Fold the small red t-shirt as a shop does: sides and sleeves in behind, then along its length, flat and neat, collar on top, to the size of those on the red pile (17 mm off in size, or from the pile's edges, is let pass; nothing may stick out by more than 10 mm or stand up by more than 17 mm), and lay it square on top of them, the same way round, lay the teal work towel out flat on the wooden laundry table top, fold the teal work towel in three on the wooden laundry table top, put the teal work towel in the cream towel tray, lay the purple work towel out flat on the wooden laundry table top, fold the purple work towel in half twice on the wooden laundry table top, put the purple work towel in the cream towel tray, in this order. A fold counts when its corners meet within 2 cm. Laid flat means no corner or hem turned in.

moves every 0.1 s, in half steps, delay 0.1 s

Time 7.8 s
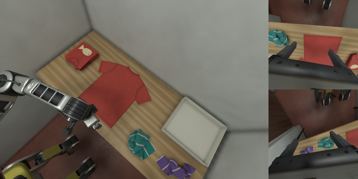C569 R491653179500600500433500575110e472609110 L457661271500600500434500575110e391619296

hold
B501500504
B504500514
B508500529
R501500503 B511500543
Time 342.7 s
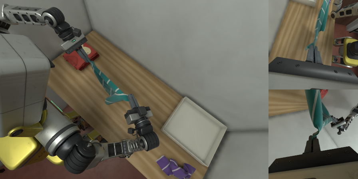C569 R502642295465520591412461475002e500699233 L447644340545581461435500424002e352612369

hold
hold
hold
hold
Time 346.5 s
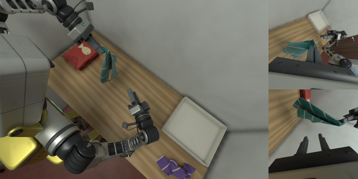C569 R504644300467524591449414504036e501698234 L471615334565569467496459409002e366594362

R508506493487506529500 L506496501481478510500
R511508492487506529500 L506494501481476510500e500482487
R511510492486506531500 L504496500481476510500
R511512492486506531503 L504496500482476509500
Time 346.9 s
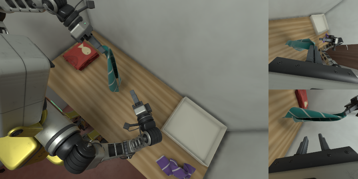C569 R506645299465525590470406515036e501697231 L473614334565569468515447417002e367591360

R511512492485506533500e504498480 L506496501480476508500
R511512492485504533500 L504496500479476509500
R510514494483504532500 L504496500478474511500
R510516494483506532500 L506496501478474511500
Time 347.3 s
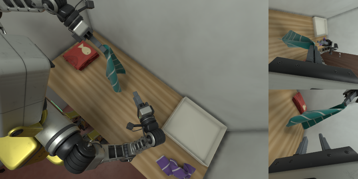C569 R509648297463526589494404526039e502697228 L474613334566569470533437430002e367588357

R510516494485506533500 L505498503479476509500
R509516496485506533500 L504498502479476509500
R508516497483506532500 L504498502477476508500
R505516498482506534500 L504498500477476508500
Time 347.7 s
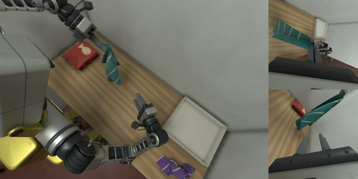C569 R511651296460527588516408536039e501697225 L475612335566569471548431446002e367586355

R504516500485506533500 L504498500477476508500
R504516502483508532500 L506498501478476507500
R502516501481508531500 L505498503478476507500e499486486
R502514501482506529500 L504498502478476507500
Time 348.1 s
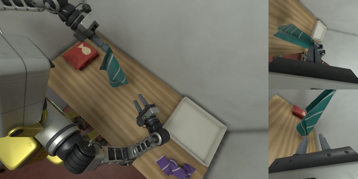C569 R512654296457528586539420545039e501697223 L476612335567568471561427468002e367584353

R502514501482506529500e498502499 L503498499478478507500
R501514503483506527500 L504500500480478508500
R501514503483506527500 L504500502480478508500
R502514501483508527500 L504498500480478508500
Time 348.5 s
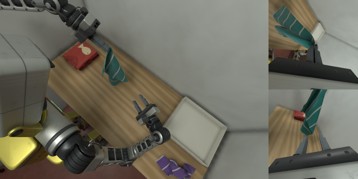C569 R512658296455530584560440553039e500697222 L477612335569567473569428494002e367582350

R502514501484506526500 L504498502480480508500
R503516504485506524500 L504498502481482506500e502504505
R503514504485506524500 L502500501483482507500
R501512503486506522500 L502500501484482505500
